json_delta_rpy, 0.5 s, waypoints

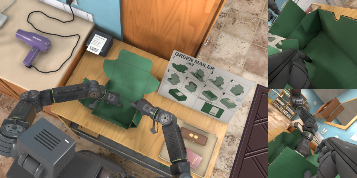R 458 -118 910, 9 46 -88, 16 87 47, 29, tips 13 11 90, 13 69 92, 5 36 62, -8 33 56, -18 33 50. L 467 10 792, 11 0 -99, -15 99 -1, 57, tips 13 10 103, 13 -84 105, 5 -37 62, -8 -34 55, -18 -33 50. Base. Camera 86 -252 2230, 33 13 -94, 41 -91 2

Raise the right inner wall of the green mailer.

{"right": {"position": {"x": 1.3, "y": -76.1, "z": -40.0}, "rotation": {"roll": -0.3, "pitch": 0.1, "yaw": 0.0}, "grip": 0.37, "thumb": {"thumb_x": -0.7, "thumb_y": -0.6, "thumb_z": 0.3}, "index": {"index_x": -0.6, "index_y": 0.2, "index_z": -1.0}, "middle": {"middle_x": 0.0, "middle_y": 0.0, "middle_z": 0.1}, "ring": {"ring_x": -0.2, "ring_y": 0.1, "ring_z": -0.6}, "little": {"little_x": 1.1, "little_y": -0.2, "little_z": -0.1}}, "left": {"position": {"x": -2.7, "y": 2.8, "z": -12.1}, "rotation": {"roll": 0.4, "pitch": 0.6, "yaw": -0.1}, "grip": 0.53, "thumb": {"thumb_x": 3.1, "thumb_y": -2.8, "thumb_z": 0.2}, "index": {"index_x": 3.0, "index_y": 6.5, "index_z": 1.1}, "middle": {"middle_x": -0.2, "middle_y": -0.2, "middle_z": -0.3}, "ring": {"ring_x": 0.4, "ring_y": 0.1, "ring_z": 0.0}, "little": {"little_x": 0.4, "little_y": -0.2, "little_z": 0.1}}, "base": {"forward": 0.3, "left": -0.4, "turn_left": 0.0}}
